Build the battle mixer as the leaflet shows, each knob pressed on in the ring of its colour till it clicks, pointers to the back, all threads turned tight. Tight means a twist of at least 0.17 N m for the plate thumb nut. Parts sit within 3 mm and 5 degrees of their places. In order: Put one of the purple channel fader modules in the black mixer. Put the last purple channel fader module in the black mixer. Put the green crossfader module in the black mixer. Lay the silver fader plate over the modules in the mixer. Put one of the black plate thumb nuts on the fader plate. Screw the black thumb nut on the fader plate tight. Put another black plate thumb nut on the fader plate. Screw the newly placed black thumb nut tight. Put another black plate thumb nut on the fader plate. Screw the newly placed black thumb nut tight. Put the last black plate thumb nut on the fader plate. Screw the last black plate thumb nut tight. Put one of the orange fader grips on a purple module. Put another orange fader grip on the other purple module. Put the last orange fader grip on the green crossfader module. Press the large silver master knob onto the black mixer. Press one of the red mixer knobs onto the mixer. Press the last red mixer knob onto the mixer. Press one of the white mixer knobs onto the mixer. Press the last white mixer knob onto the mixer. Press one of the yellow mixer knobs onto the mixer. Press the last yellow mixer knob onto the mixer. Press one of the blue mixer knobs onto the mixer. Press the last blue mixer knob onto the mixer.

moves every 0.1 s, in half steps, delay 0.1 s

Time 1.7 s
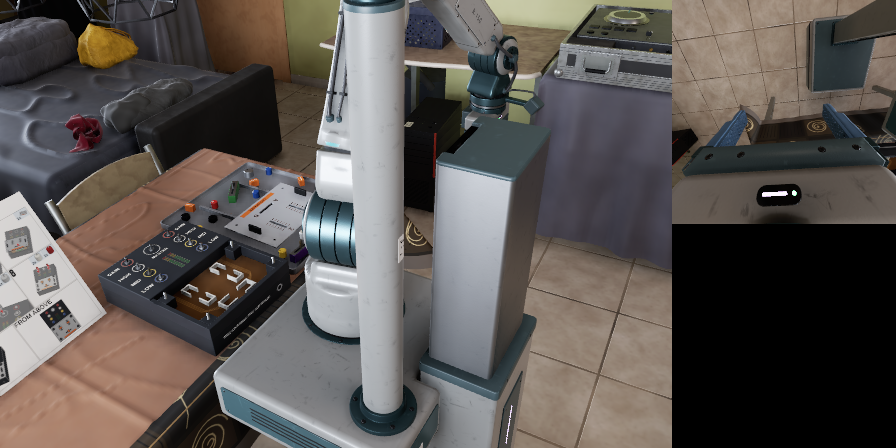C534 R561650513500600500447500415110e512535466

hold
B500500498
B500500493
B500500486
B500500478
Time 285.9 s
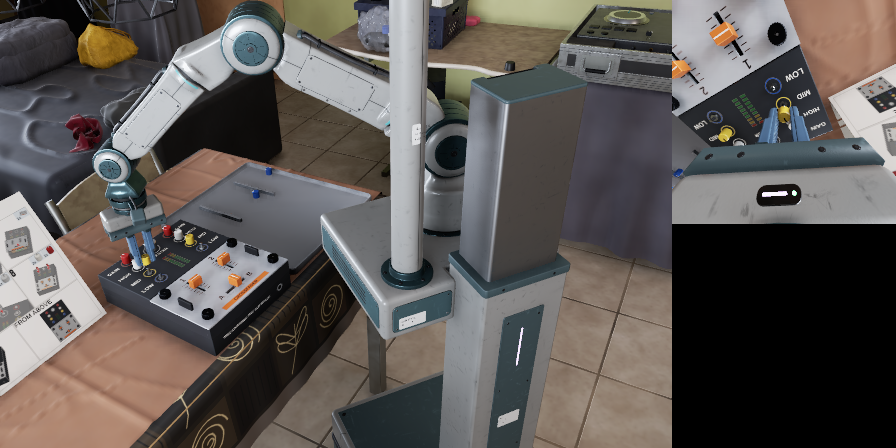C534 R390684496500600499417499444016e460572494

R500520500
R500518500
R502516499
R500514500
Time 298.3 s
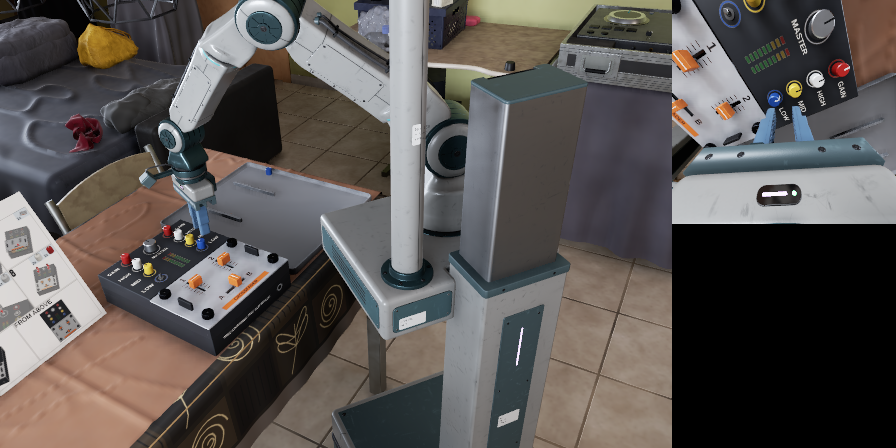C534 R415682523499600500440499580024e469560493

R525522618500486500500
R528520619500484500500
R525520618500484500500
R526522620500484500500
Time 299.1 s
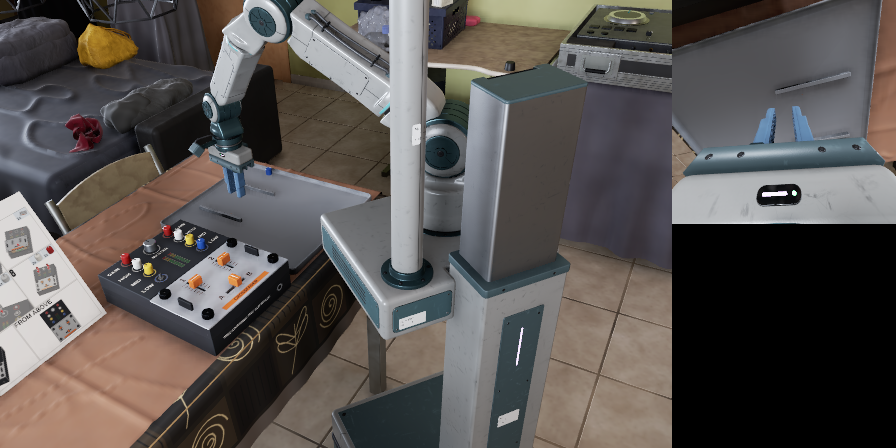C534 R426691574500600499423500564024e468569528

R525520618501484502500e510546575
R528520619501484502500
R528522619500484500500
R524520612500486500500
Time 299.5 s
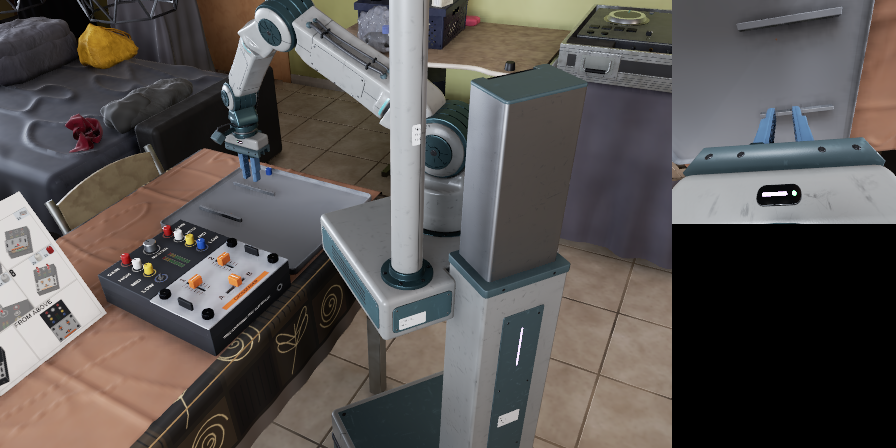C534 R432696600499600500416500555024e471579545

R522518602502488499500
R517514580503490501500
R511510552501492502500
R506504528
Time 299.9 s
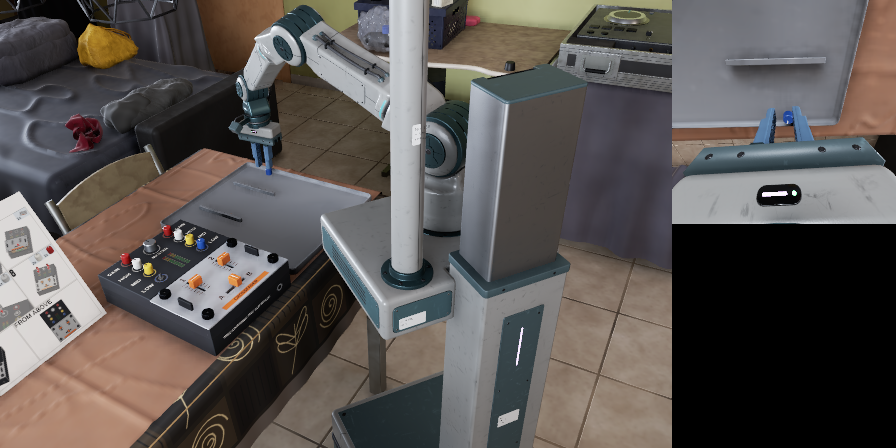C534 R437700622500600500411500546024e475592559

hold
R501500502
hold
R500500500
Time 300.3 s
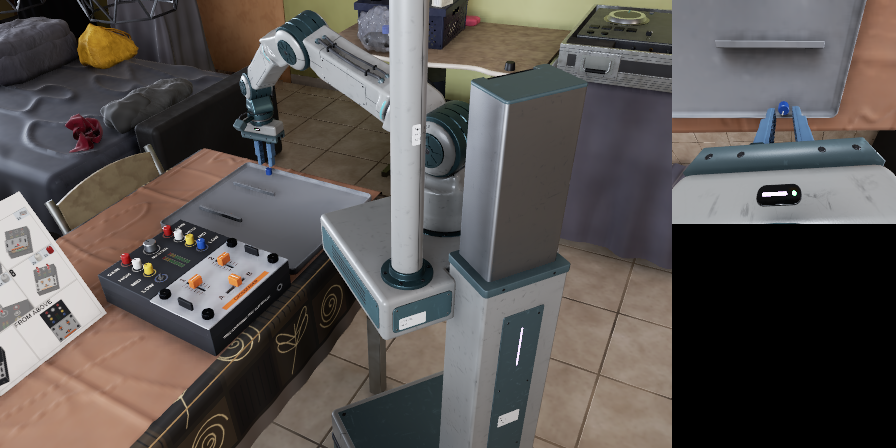C534 R437700626499600500411499545024e476594562

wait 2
R500514500500500500506
R500528500
R500534500499500498500
R500530500
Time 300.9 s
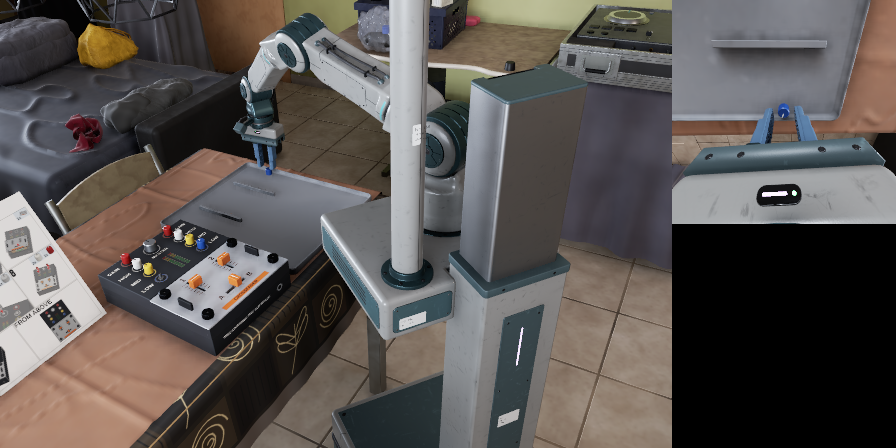C534 R437704625500600499411500545030e476598563

R500518500
hold
hold
hold
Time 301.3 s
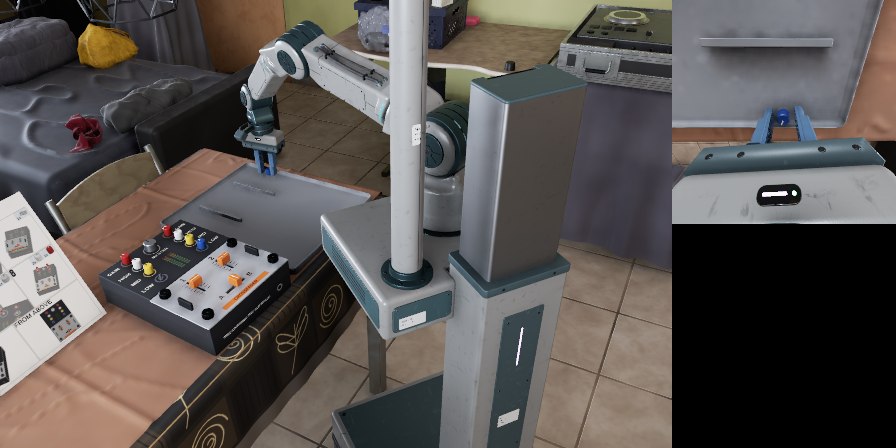C534 R437708626500600499411500545030e475600563

R500500500500500500471
hold
hold
hold
R500492500
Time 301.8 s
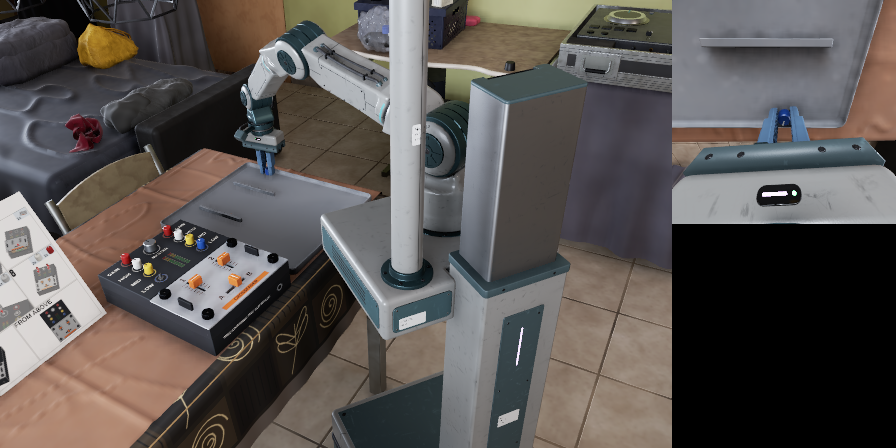C534 R437708626500600499411500545017e475600563

R500480500
R498466486500494500500
R491458460500484500500
R481458429500474500500
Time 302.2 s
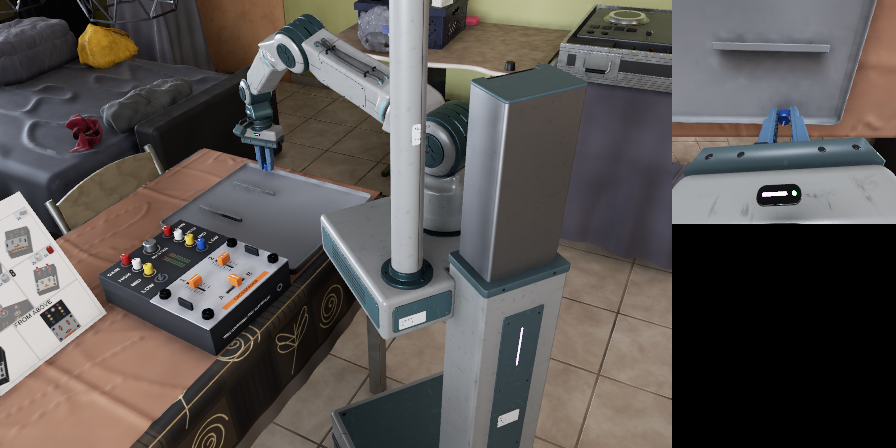C534 R437702623500600500409500542017e475596562

R473468402500464500500
R468476387500456500500
R466480381499454498500
R466478381499454498500
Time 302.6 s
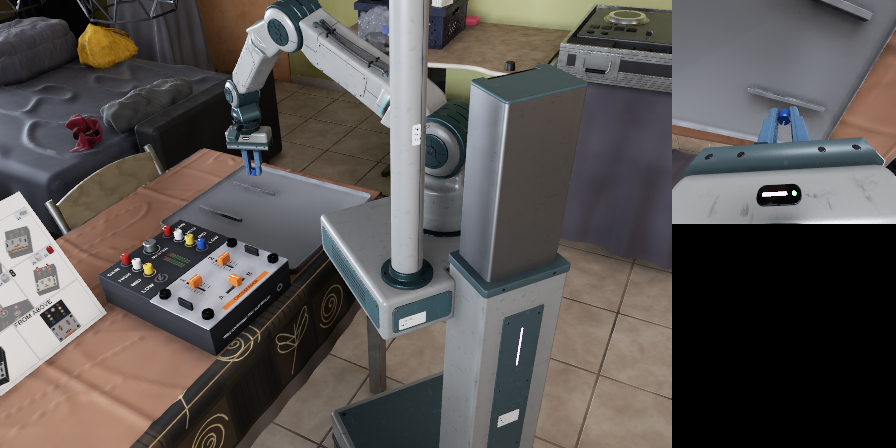C534 R431696602500600500401500514017e473581551

R467478383500454500500
R467478383500454500500
R467478383500454500500
R467478383500454500500
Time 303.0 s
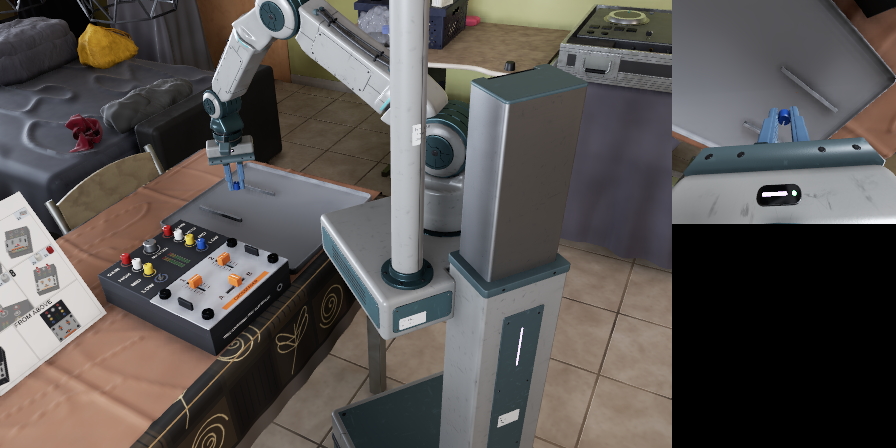C534 R423691576500600500402500479017e472571537

R467478383500454500500
R467478383499456498500
R467478383499456498500
R467480383500454500500
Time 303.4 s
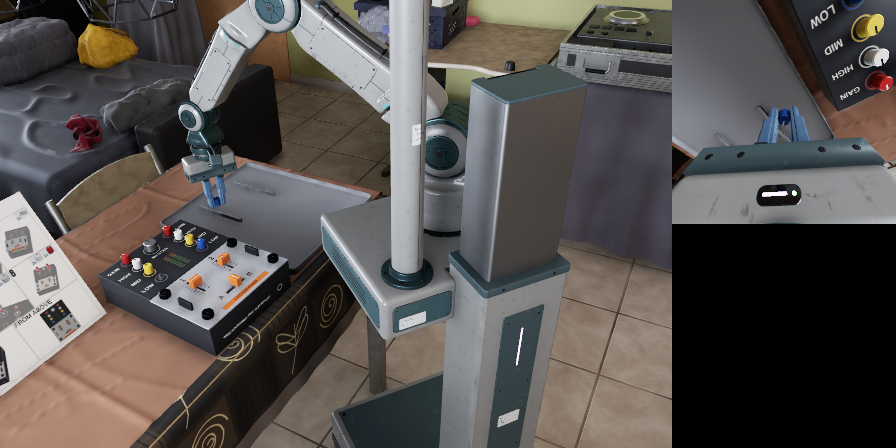C534 R415686550500600500415500447017e471564525

R466482381498454501500
R466486381498454501500
R467490383500454500500
R466494381500454500500
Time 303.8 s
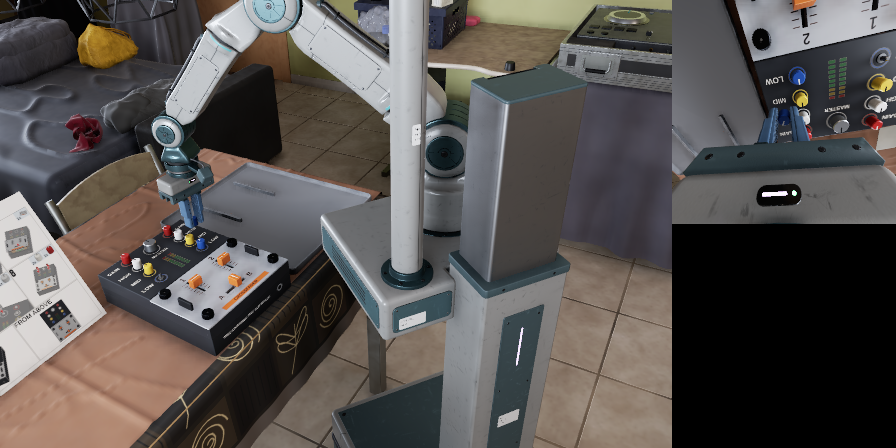C534 R408683524499600500439499420017e470561514

R466498381500454500500
R469500389500456500500
R472500399498460501500
R479504424498470501500
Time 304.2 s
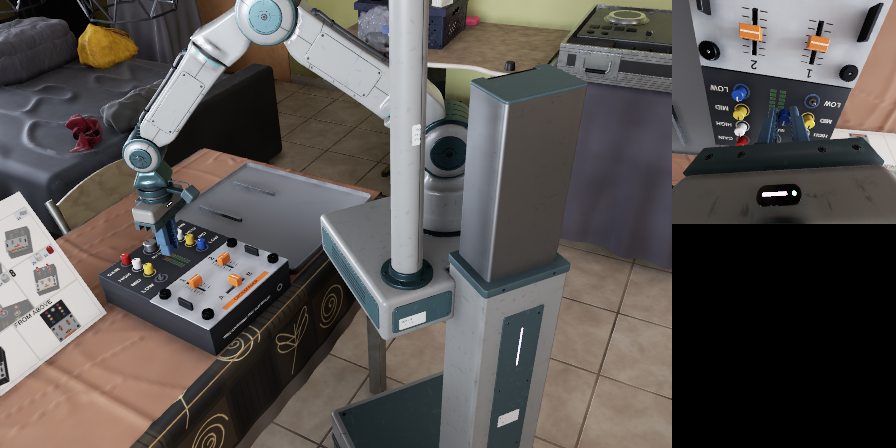C534 R401682499500600500470500405017e467563503

R486510456500482500500
R493508479
R499504492500498500500
hold
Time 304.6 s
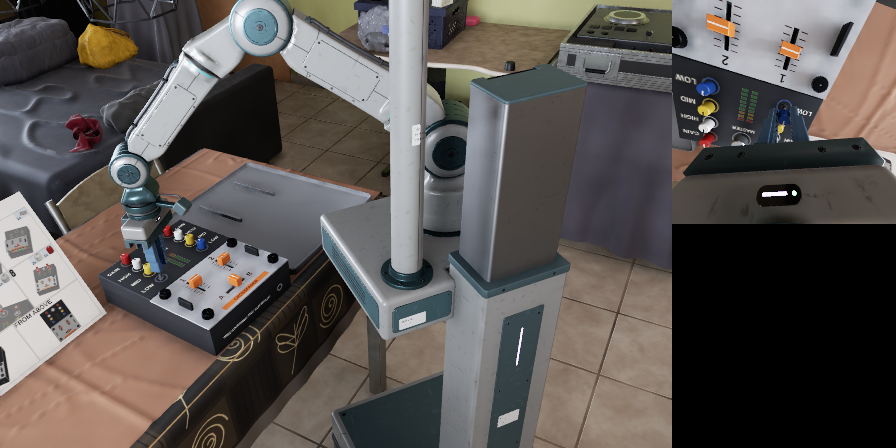C534 R398684490500600500481500402017e464566499

R501500502
hold
hold
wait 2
R502508499500502500500
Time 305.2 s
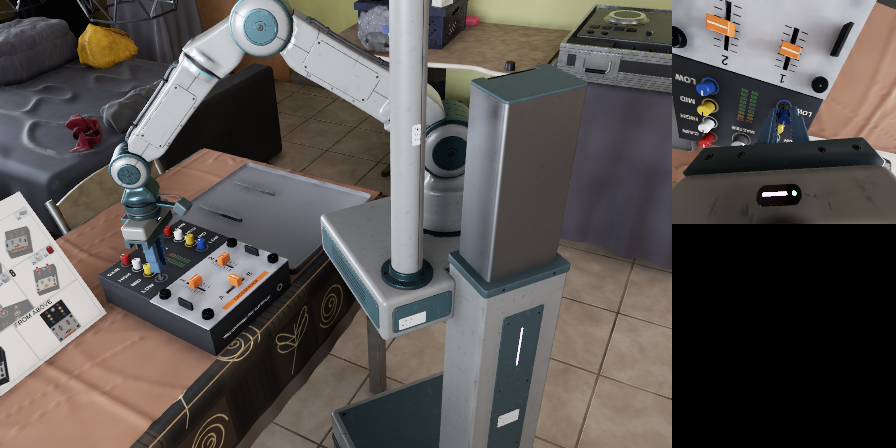C534 R398684490500600500481500402017e464566499

R503516501500504500500
R503520501
R500518500
R500516500
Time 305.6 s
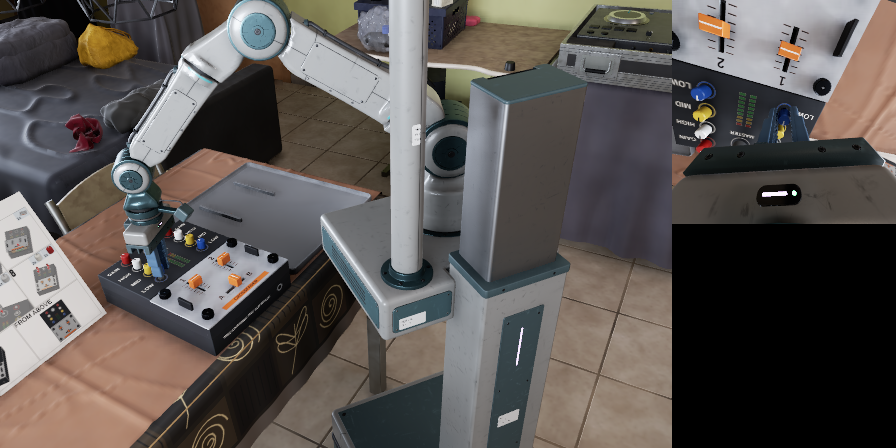C534 R398687490500600500479500402017e463568499

R500516500
hold
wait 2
R500508500
R500512500
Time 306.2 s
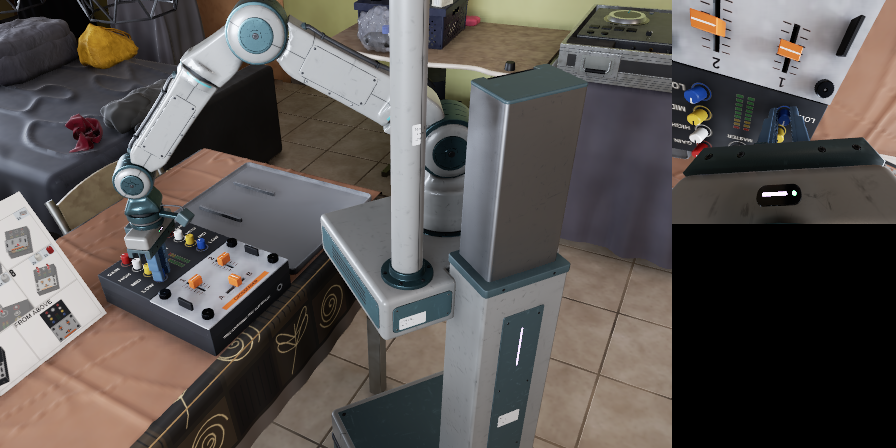C534 R398689490500600500479500402017e462569498

R500516500
R500520500500500500500
hold
hold
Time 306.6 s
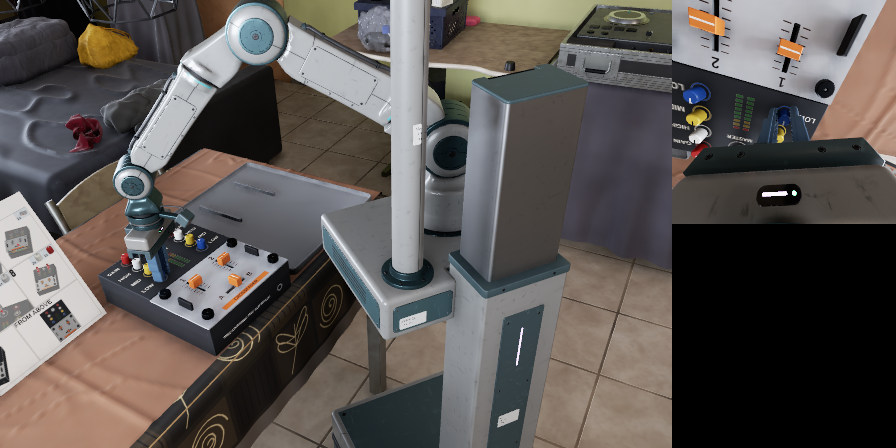C534 R398689490499600500479500402017e462570498

R502512499
R502504499
R502500499
R503496501
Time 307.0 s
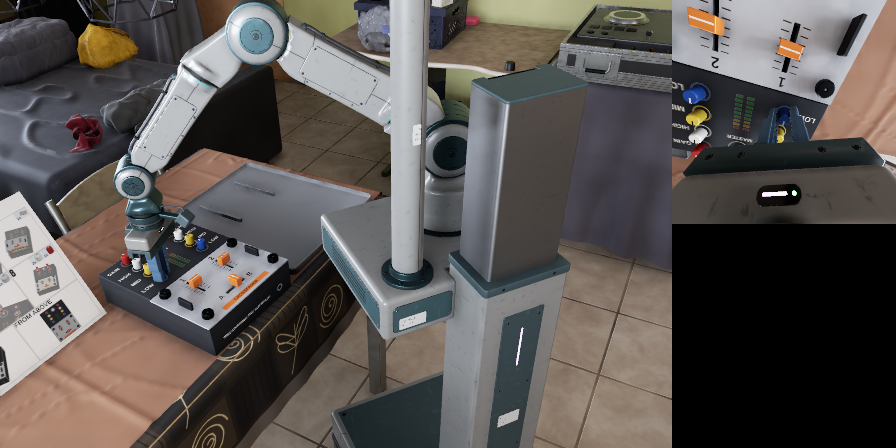C534 R398689490499600500479500402017e462569498

R503494501
hold
hold
R502494499500500500524
hold
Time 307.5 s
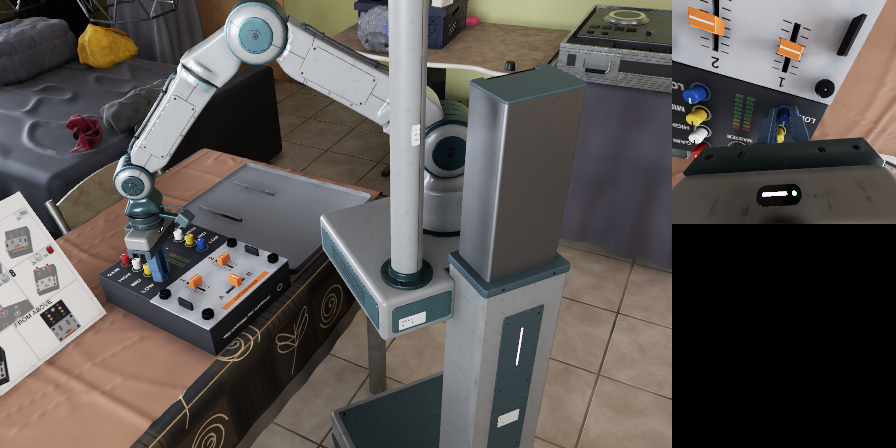C534 R398689490499600500479500402017e462569498

hold
hold
R501494502
R501480502
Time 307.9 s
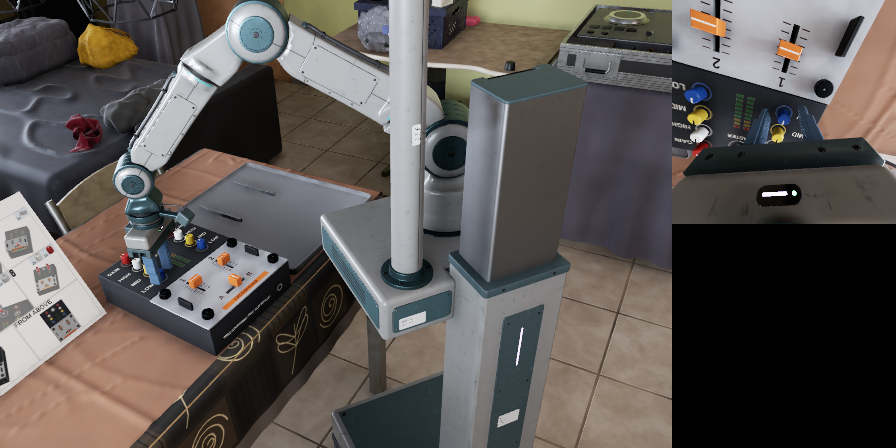C534 R398688490499600500479500402041e462569498

R503456501
R506430499
R527412501
R556408503
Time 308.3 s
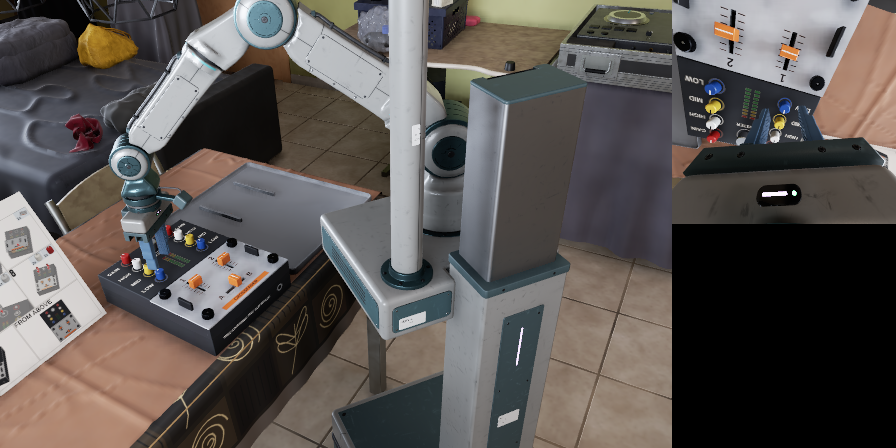C534 R399677490499600500479499402041e466563499

R572416504
R574428504
R561448503499502498500
R543466502
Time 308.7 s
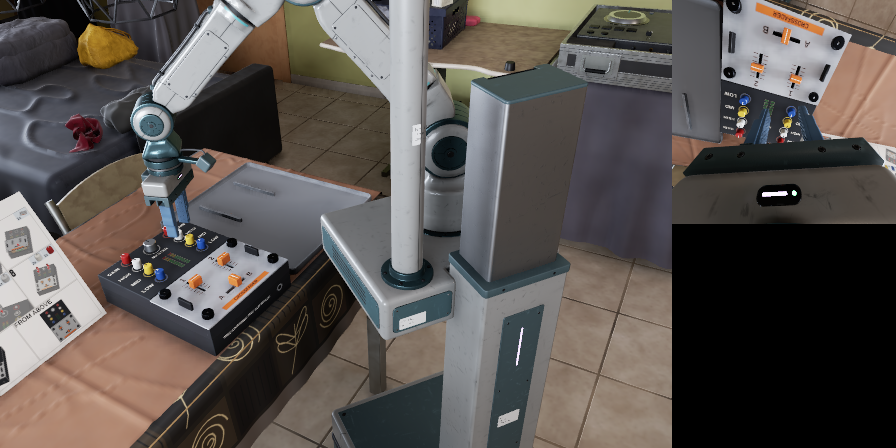C534 R414660491498600500480499402041e482548499

R523482503
hold
hold
R500500500
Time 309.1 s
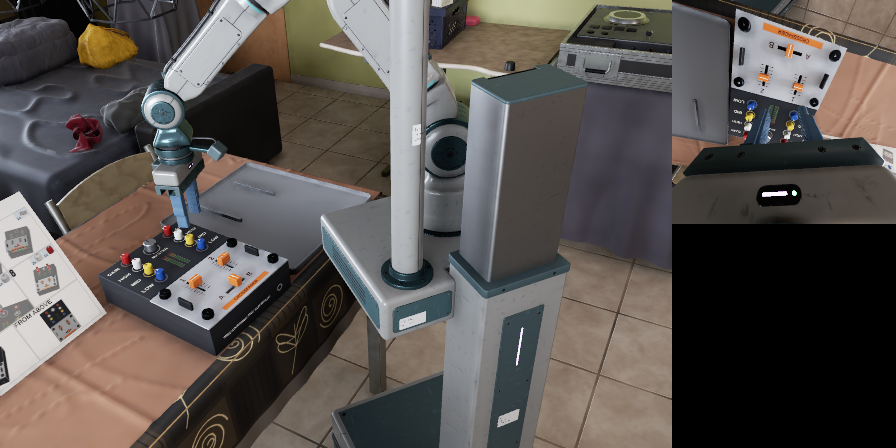C534 R418656492499600499479499402041e488543500

hold
hold
hold
hold
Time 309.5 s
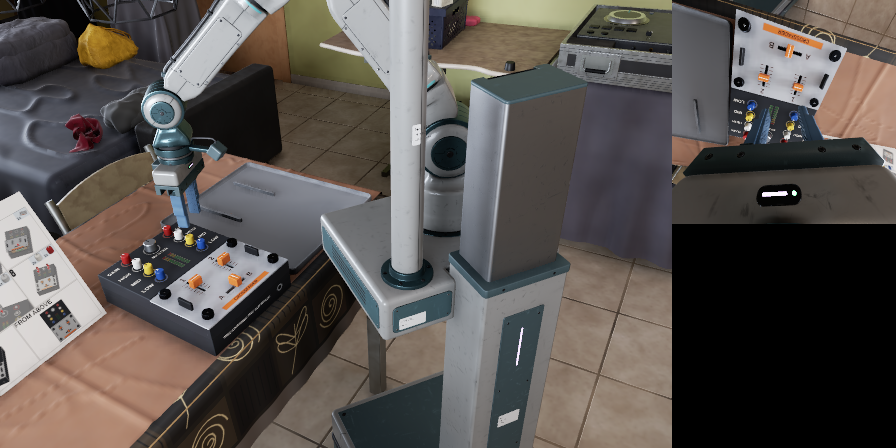C534 R418656492499600499479499402041e488543500

hold
hold
hold
hold
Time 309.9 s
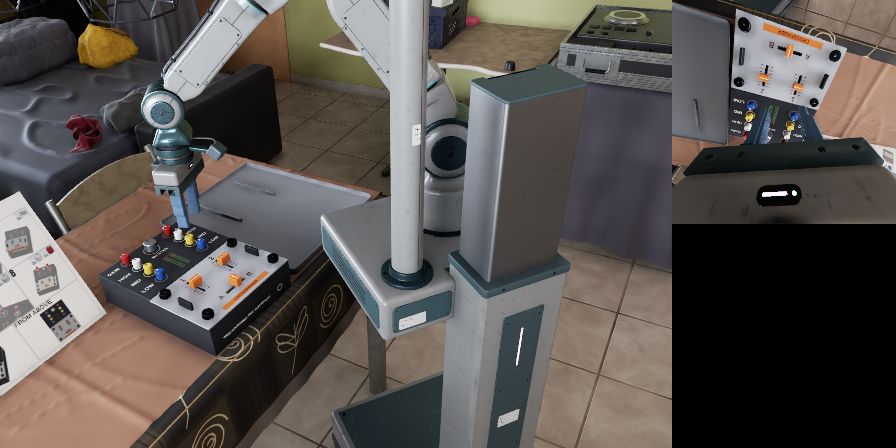C534 R418656492499600500479499402041e488543500

done
